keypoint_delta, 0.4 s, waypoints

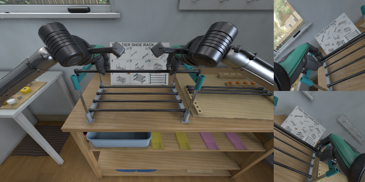R 133 198 402, 0 92 40, 0 -40 92, 7, tips 15 35 124, 24 57 126, 6 57 125, -10 43 56, -22 42 51. L -127 198 404, 0 92 40, 0 40 -92, 7, tips 15 -35 124, 24 -57 125, 7 -57 125, -10 -43 56, -22 -42 51. Base. Head 0 27. Camera 470, 0 60 80, 100 0 0

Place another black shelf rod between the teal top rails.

R500502500500497506500502493t500517494i497488496m499493497r500500500l501500500 L500502500500496506500502493t501483494i498507497m499508496r500501500l500500500 B500500500
